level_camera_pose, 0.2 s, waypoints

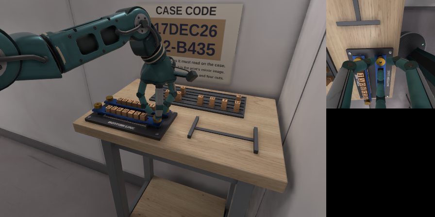R -20 285 483, -4 100 -3, -81 -5 -59, 31, tips 0 -24 153, 21 12 152, -21 12 153. Base. Camera 354, -1 50 87, 100 1 0
R495571371496600497419495441031t500500500i500500500m500500500 B500500500

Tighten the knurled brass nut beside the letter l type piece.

R495574371496600496421494439032
